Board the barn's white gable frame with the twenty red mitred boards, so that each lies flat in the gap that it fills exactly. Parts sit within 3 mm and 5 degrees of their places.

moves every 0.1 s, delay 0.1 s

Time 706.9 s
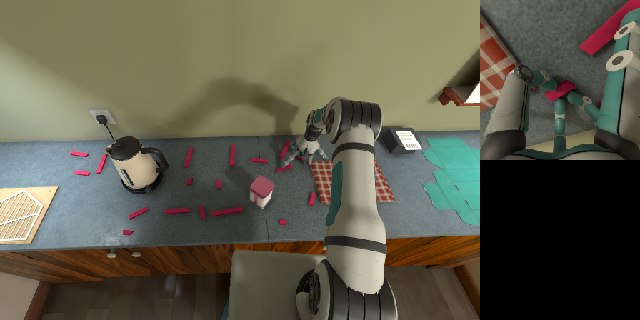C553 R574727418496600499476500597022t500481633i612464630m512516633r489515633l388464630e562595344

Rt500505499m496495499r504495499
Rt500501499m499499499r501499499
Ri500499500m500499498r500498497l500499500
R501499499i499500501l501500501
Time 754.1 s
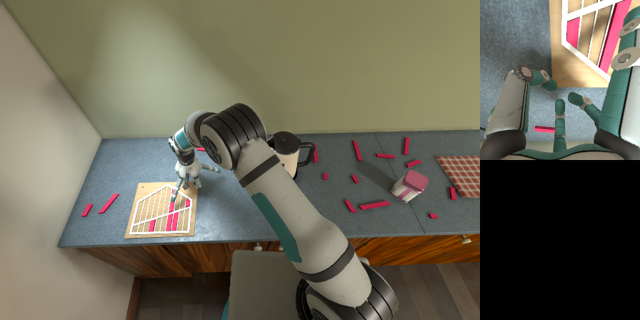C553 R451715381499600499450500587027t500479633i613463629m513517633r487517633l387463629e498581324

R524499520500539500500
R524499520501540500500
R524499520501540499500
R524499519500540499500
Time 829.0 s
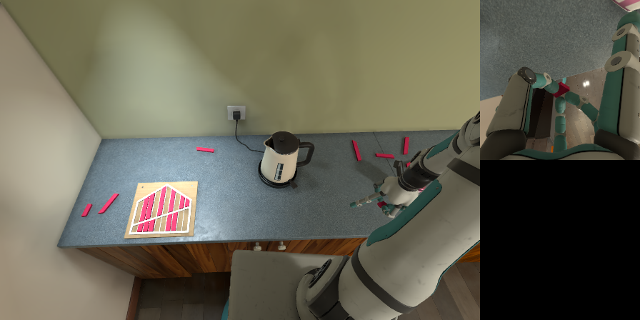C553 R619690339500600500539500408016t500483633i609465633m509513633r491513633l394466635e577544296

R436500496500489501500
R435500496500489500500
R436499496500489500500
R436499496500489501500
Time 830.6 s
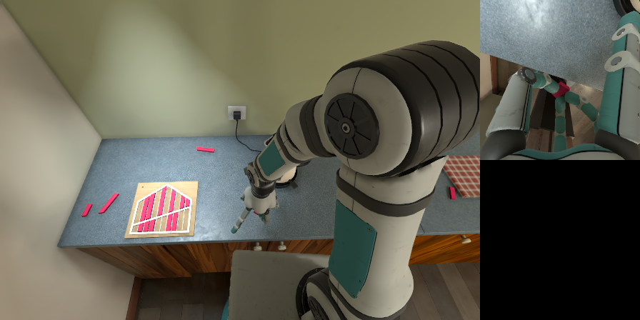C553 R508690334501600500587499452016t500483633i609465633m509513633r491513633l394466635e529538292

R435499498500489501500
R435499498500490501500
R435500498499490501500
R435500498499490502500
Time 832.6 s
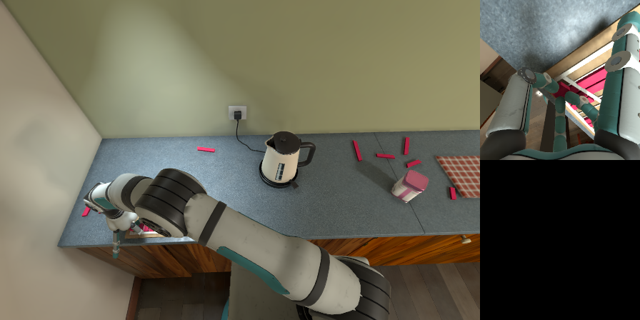C553 R396721330501600500600499503016t500483633i609465633m509513633r491513633l394466635e470596296

hold
hold
hold
R502499500
R503499500
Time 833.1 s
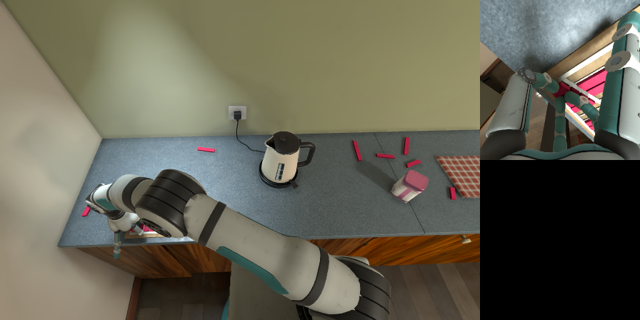C553 R396721330500600500600500503016t500483633i609465633m509513633r491513633l394466635e470596297

hold
hold
hold
R502500499500499500500
R502502499
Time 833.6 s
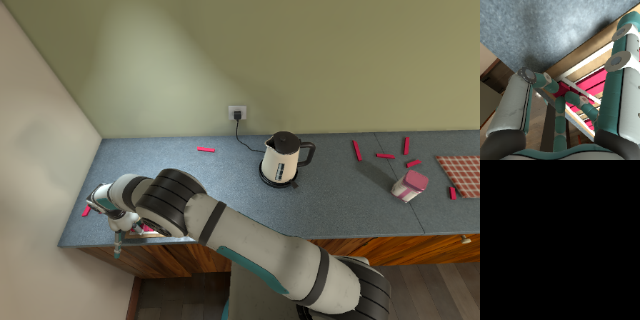C553 R396722330500600500600500504016t500483633i609465633m509513633r491513633l394466635e470596297

R502503499
R501502499r499499499l498499498
R501502499t500501500m500499500r500499500l499500499
Rt500499500m500501500r500501500l499500500
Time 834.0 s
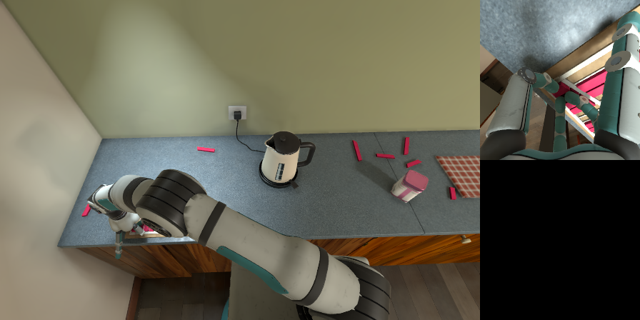C553 R396723330500600500600500504017t500483633i609465633m509513633r491513633l395466636e470597297

R501500499m501501500r500501500
Rt500498500r499501500
Rt500496500i502499499m503503500r497503500l496498497
Ri502499498m503504500r496504500l495498496
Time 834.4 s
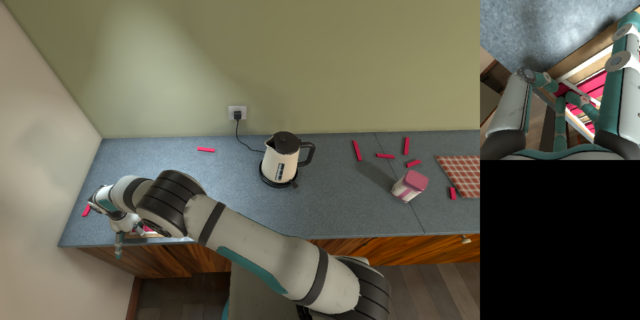C553 R396723330500600500600500504020t500481633i610464632m510514633r490514633l393466635e470597297

Rt500497499i503499497l495498495
R502499499
R505493500i503499497l498499498
R509485502500499500500i503499497
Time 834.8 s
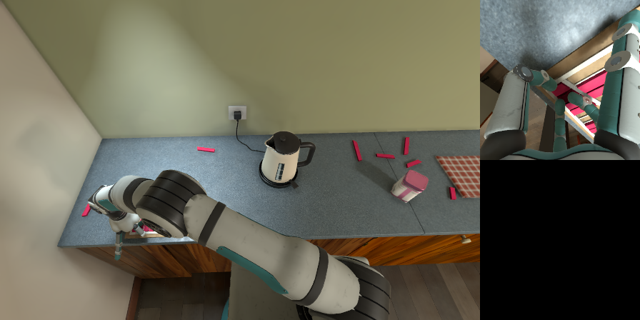C553 R397723330500600500600500504027t500478633i610464632m513518633r487518633l391465633e470596297

R525481506501490500500m500500499r500500499
R544482510501478500500
R555487513500472500500
R557495514500471500500
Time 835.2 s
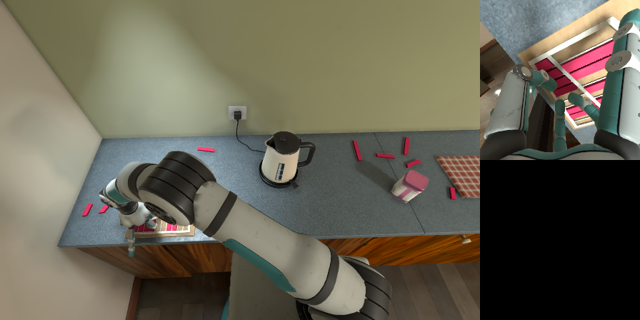C553 R413716334500600501595500530027t500478632i611464631m513518632r487518632l388464630e477581299

R544503510500479500500
R526508505500490500500
R512507502500497499500
R505503500500499499500
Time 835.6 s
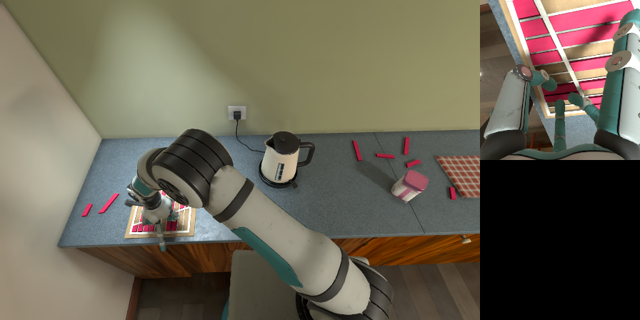C553 R426719337500600500587500549027t500478632i611464631m513518632r487518632l388464630e481577302

hold
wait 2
B500497500
B501490500
B502480500
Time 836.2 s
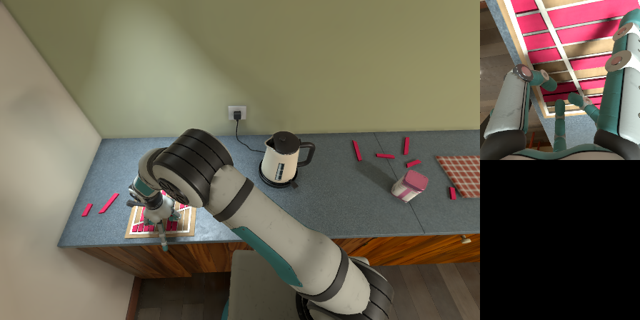C553 R426719337500600500587500549027t500478632i611464631m513518632r487518632l388464630e483577303

B502471500
B503464499
B503457499
B504450500
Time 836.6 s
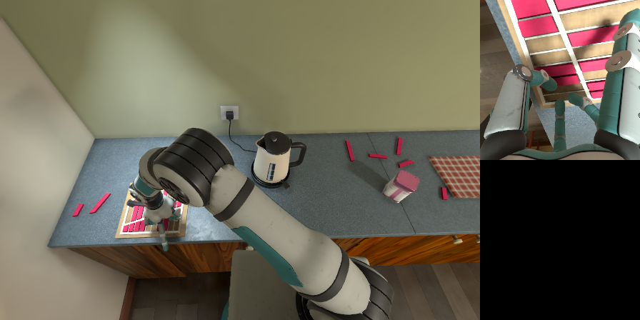C553 R427718338500600500587500549027t500478632i611464631m513518632r487518632l388464630e485577303

B505444500
B505440499
B505436499
B505432499
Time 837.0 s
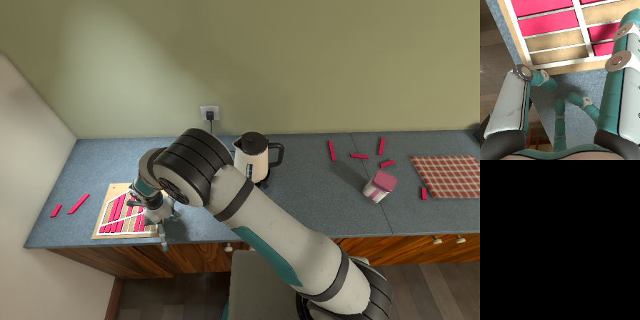C553 R426719337500600500587500549027t500478632i611464631m513518632r487518632l388464630e486577303

B505430500
B505430500
B506431499
B506432499
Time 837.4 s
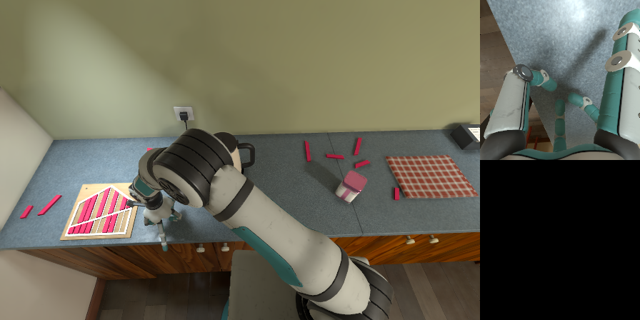C553 R426718338500600500587500549027t500478632i611464631m513518632r487518632l388464630e485577303

B505435499
B505438499
B504443499
B504448500
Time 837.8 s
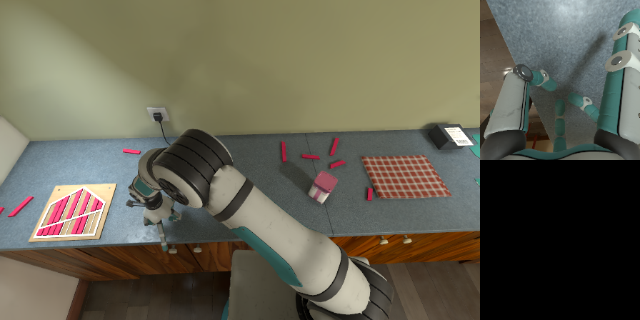C553 R425719338500600500587500549027t500478632i611464631m513518632r487518632l388464630e484577303

B504455500
B503462500
B502470500
B502478500
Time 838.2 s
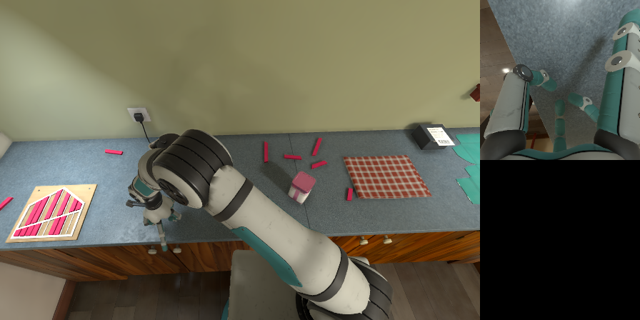C553 R425719337500600500587500549027t500478632i611464631m513518632r487518632l388464630e482577302

B501487500
hold
hold
R501498499 B500500500
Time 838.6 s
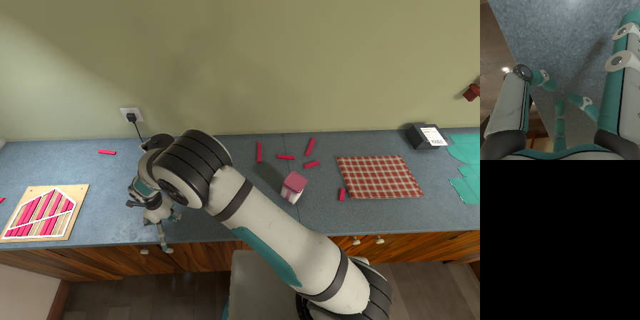C553 R425719337500600500587500549027t500478632i611464631m513518632r487518632l388464630e480578303

R505492501
R511485504
R525482512500496500500
R538484520500491500500
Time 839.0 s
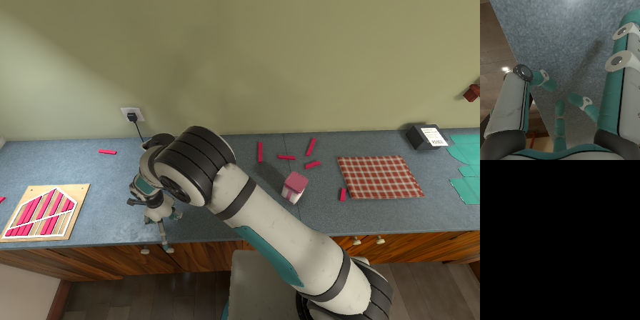C553 R429715339500600500587500550027t500478632i611464631m513518632r487518632l388464630e485572303

R549489527500487500500
R554495530500484500500
R555498532500482500500
R555499532501481500500
